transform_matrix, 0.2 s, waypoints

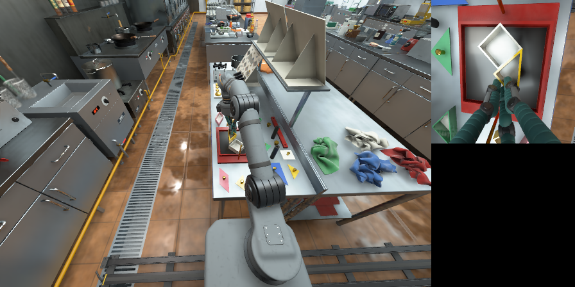R 645 42 908, -15 -18 -97, -71 70 -2, 8. Base. Camera 18 167 1511, 66 -2 -75, -3 -100 0
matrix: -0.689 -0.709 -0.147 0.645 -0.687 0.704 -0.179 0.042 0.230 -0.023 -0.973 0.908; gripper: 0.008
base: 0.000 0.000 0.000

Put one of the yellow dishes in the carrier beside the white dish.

matrix: -0.690 -0.709 -0.147 0.644 -0.688 0.705 -0.170 0.043 0.224 -0.016 -0.974 0.895; gripper: 0.002
